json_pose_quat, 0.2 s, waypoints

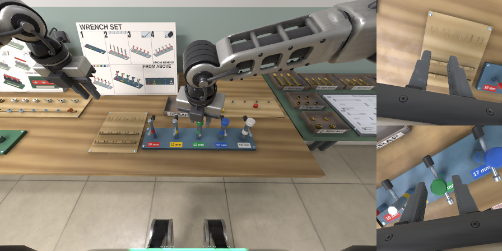R 404 -37 109, 25 -7 -97, -29 -96 0, 38. L 472 312 156, 21 -1 -98, -1 -100 0, 25. Base. Head 0 50. Camera 117 0 426, 64 0 -77, 0 -100 0
{"right": {"position": [0.404, -0.037, 0.109], "rotation": [0.017, 0.981, -0.145, 0.131], "gripper": 0.038}, "left": {"position": [0.472, 0.312, 0.156], "rotation": [0.002, 0.994, -0.005, 0.106], "gripper": 0.025}, "base": [0.000, 0.000, 0.000], "head": [0.000, 0.871]}

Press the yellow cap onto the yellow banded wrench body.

{"right": {"position": [0.405, -0.038, 0.128]}, "left": {"position": [0.473, 0.312, 0.156]}}
